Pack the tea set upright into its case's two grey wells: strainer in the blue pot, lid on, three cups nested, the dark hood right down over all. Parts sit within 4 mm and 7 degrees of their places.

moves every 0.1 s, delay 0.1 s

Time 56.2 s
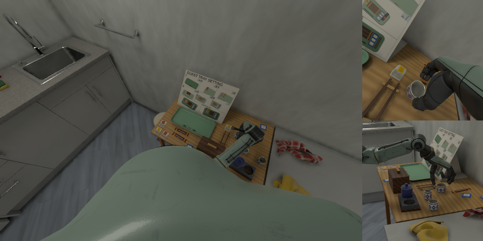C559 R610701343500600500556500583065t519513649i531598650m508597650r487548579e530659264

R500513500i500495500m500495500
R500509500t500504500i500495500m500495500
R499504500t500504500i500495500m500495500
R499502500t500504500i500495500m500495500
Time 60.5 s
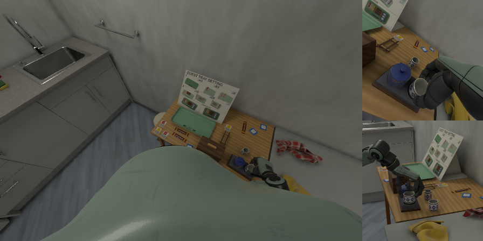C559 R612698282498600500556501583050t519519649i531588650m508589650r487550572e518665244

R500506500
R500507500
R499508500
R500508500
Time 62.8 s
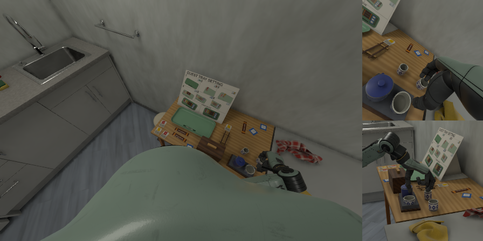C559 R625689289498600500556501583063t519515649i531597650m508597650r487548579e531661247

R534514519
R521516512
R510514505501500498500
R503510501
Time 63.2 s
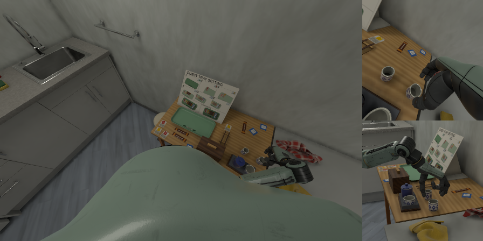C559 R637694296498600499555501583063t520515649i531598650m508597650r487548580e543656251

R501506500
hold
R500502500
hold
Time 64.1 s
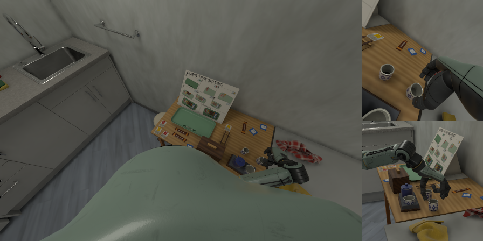C559 R638698297500600500556500583059t520517649i531595650m508595650r487548580e543657251

R499512499t500504500i500495500m500495500
R499510500t500504500i500494500m500495500
R499507500t500504500i500494500m500495500
R500504500t500504500i500494500m500495500
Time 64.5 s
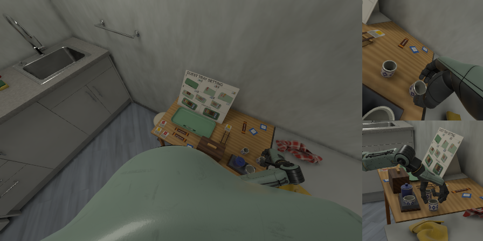C559 R637703296500600500555500583047t520522649i531588650m508588650r487548580e541657251

Rt500504500i500494500m500495500
R500501500t499500500i500494500m500499500
Rt500504499i500498499m500499499r500500499
Rt500505499r500500497
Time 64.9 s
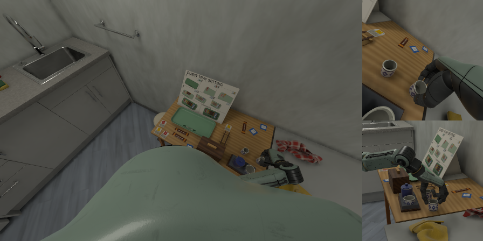C559 R637704296500600500556500583042t519523649i531583651m508585650r487548579e541657251

Rr500500496
hold
Rr500501497
hold
hold
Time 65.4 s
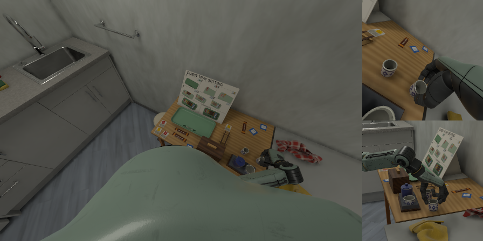C559 R637704296500600500556500583042t519524649i531584650m508585649r487549574e541657251

R499494499
R497487498
R493480496
R487475493
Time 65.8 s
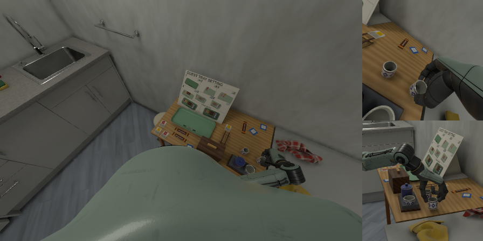C559 R636700296500600500556500583042t519524649i531584650m508585649r487549574e541658250

R479470488
R473468484
R467473481t502503500i499498500r500500499
R464481480
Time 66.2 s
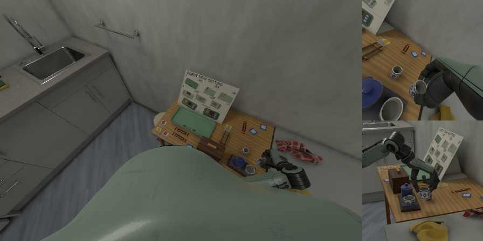C559 R627687290501600500556499583042t519524649i531585650m508585649r487549574e535660248

R466494481
R472504484
R482510490
R492511496
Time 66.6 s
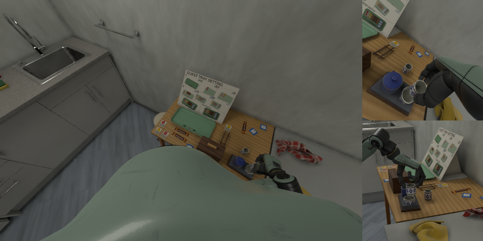C559 R613685282501600501556499583042t521524649i531585650m508585649r487549573e524664245

R497509499t499504499
R499505499
R499502499
hold
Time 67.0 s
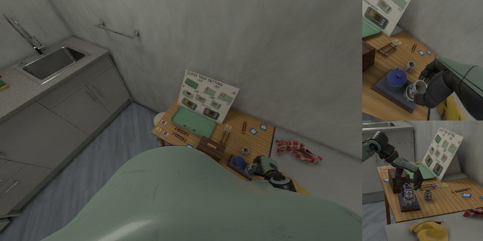C559 R612689281500600500556500583042t520524648i531585650m508585649r487549573e520664244

hold
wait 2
R499501500500500501500
R499502500501500501500
R499504500
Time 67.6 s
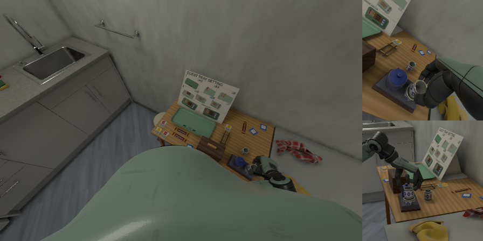C559 R611689281499600500555500583042t520524648i531585650m508585649r487549573e520664244

R499505500
R500506500
R500506500
R500508500
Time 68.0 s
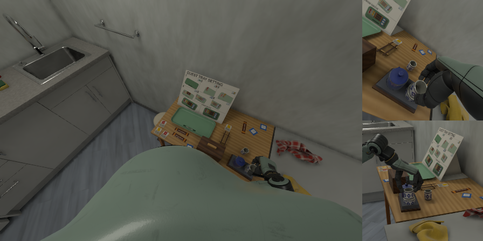C559 R611691281499600501556500583042t520524648i531585650m508585649r487549573e519664244

R500511500
R500513500
R500513500
R500510500
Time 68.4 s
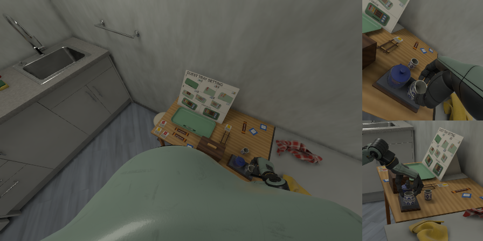C559 R611697281499600501556500583042t520524648i531585650m508585649r487549573e518665244

R500507500
hold
R499501500
hold
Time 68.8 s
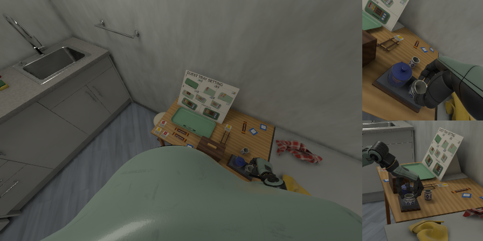C559 R611699282499600501556499583042t520524648i531585650m508585649r487549573e517665244

hold
R500502500t500502500i500499500m500499500
Rt500501500i500499500m500500501
Rt500499500i500501500m500501500
Rm500502500
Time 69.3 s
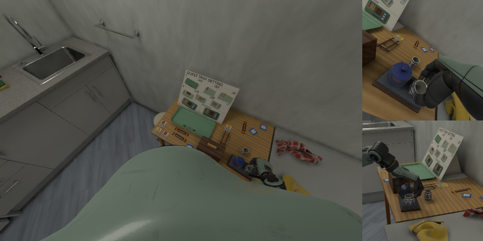C559 R612699282499600501556499583042t520524649i531585650m508585649r487549573e517665244

R500497500t500499500i500502500
R500491501t500499500i500502500m500503501
R500483504t500495500i500506500m500506501r500500501
R500478509t500497500i500506500r500499504
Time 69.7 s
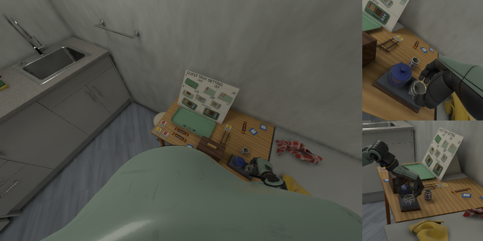C559 R611697282499600501556500583045t519523649i531587650m508587649r487549573e517665244

R503478521r500499505
R504481534r500499505
R504489544499500500500r500500503
R505497548
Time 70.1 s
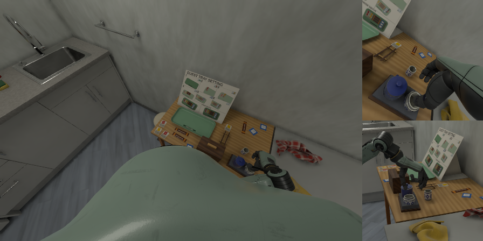C559 R612688291499600501556500583054t519519649i531593650m508592650r487548578e522664247

R504508544500500499500
R504516537
R502517523
R501514510
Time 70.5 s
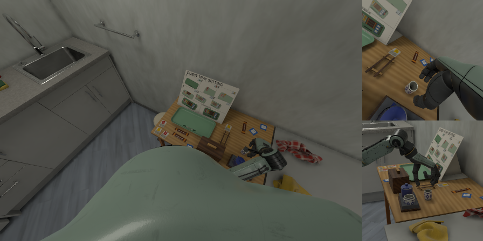C559 R614691309499600499556501583054t519520649i531593650m508592650r487548579e526662252

R500510503
R500505501
R500503500
hold
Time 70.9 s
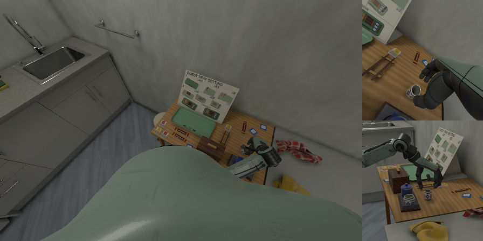C559 R614695313500600500556500583054t519520649i531593650m508592650r487548579e526662253

hold
hold
R500500500
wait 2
R499504500t500504500i500496500m500497500
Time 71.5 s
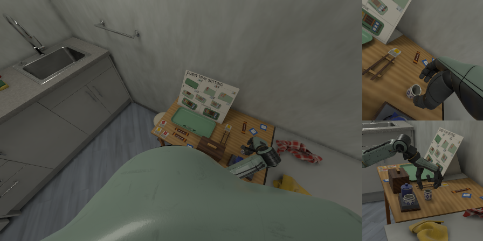C559 R614696312500600500556500583054t519520649i531593650m508592650r487548579e526663253

R498508499t500505500i500494500m500495500
R498511499t500505500i500494500
R499512499t500504500i500494500m500495500
R500511500t500504500i500494500m500495500
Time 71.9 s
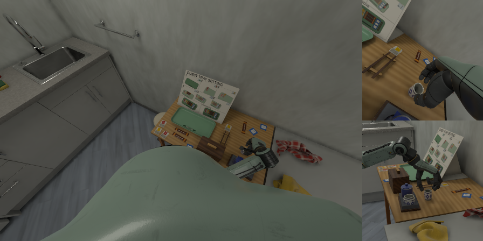C559 R614699312500600500556500583044t520524649i531587650m508587650r487548579e525663252

R500508500t500504500i500494500m500495500
R500504500t500504500i500494500m500495500
Rt500504500i500494500m500495500
R500501500t500499500i500499499m500495500
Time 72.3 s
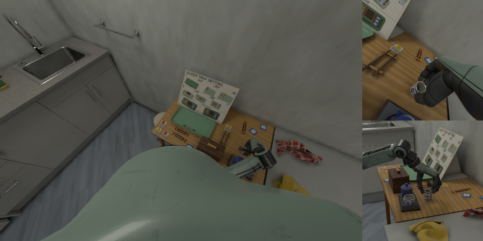C559 R614702312500600500556500583034t520528649i531580651m508581650r487548579e524663252

Rm500495500
Rt500504499i500496499m500500499
Rt500507499i500495500m500501500r500500498
Rr500500496
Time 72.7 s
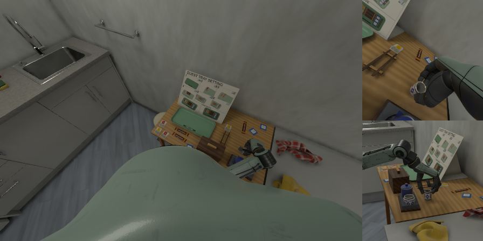C559 R614703312500600500556500583032t519527649i531579650m508579650r487548579e524663252

Rm500499500
Rt501505499r500500497
Rr500501498
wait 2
R499494499
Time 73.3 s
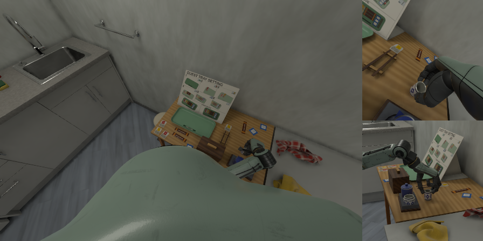C559 R614703312500600500556500583032t519528648i532579651m508579650r487549574e524663252

R499486496
R500478491
R499472484
R498467475
